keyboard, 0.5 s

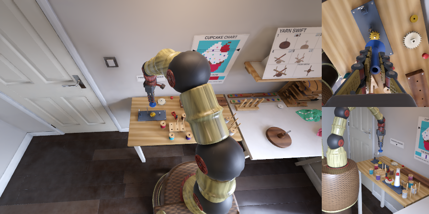R -60 740 581, 0 100 1, 30 -1 95, 14. Base. Camera 977, 0 82 57, 100 0 0

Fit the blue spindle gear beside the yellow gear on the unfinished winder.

> a37 f12 s2 x7
